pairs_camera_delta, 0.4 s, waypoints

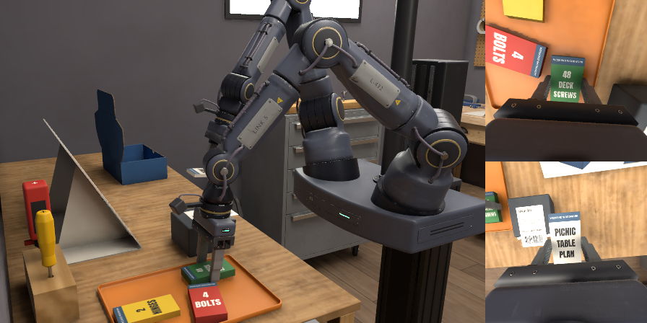R -82 19 1199, -31 95 9, -47 -24 85, 57. L -74 227 953, -13 97 19, -48 -23 85, 57. Base. Camera 494, 1 -96 -26

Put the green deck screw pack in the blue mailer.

R: position x=+0 y=+0 z=+0 rotation rx=-0.1 ry=+0.0 rz=+0.0 grip=-11 | L: position x=+19 y=-68 z=-25 rotation rx=-0.8 ry=-0.5 rz=+1.7 grip=-10 | base forward=+0 left=+0 turn_left=+0.0
